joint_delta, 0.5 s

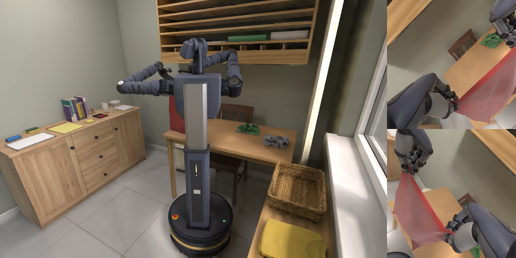R joints 123 1 -83 126 90 -97 123, 295 71 469, 0 0 -100, 100 5 0, 0, tips 17 31 124, 21 47 125, 4 45 125, -13 47 122, -28 49 109. L joints 62 84 -31 137 97 -78 22, 374 263 468, 0 0 -100, -85 53 0, 0, tips 16 -35 125, 22 -51 126, 4 -50 126, -12 -47 122, -28 -49 109. Torso joints 762. Base. Camera -1218 -146 788, 91 14 -39, 13 -99 -3

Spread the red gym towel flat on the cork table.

R500500500500500500500499t502529488i498483491m502493497r500500500l500500500 L499501500500500501499499t503465483i496519491m501509495r500500500l501499500 B500500500
